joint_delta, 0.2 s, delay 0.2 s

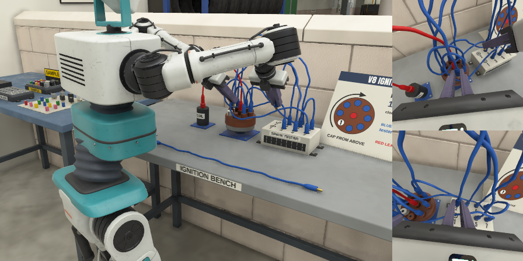R joints 107 38 -113 95 71 -48 53, 650 -150 163, 62 17 -77, 26 -97 0, 15. L joints 103 14 -105 107 52 -75 99, 553 -12 165, 71 -8 -70, -8 -100 3, 15. Torso joints 392. Base. Camera -406 -948 521, 60 73 -34, 77 -64 -1

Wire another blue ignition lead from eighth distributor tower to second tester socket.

R433481494466374565572485 L492486480505443486530485 B500500500
